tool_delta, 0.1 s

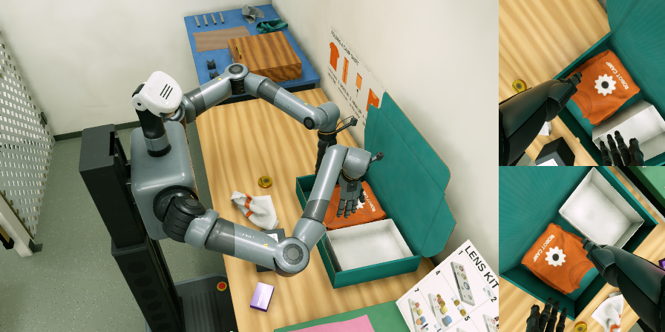R 259 1029 970, -18 59 79, 11 81 -58, 27, tips 58 103 74, 33 140 100, 6 153 101, -22 144 97. L 243 1032 1023, 17 58 -80, 14 -81 -56, 26, tips 58 -104 74, 33 -140 101, 6 -152 102, -22 -144 97. Base. Camera 1214, -4 69 72, 100 6 0

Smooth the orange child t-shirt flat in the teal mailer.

R501501502499500501501t499500500i500503496m500500500r500500499 L501498502501500499499t500500500i500497496m500500500r500500500 B500500500
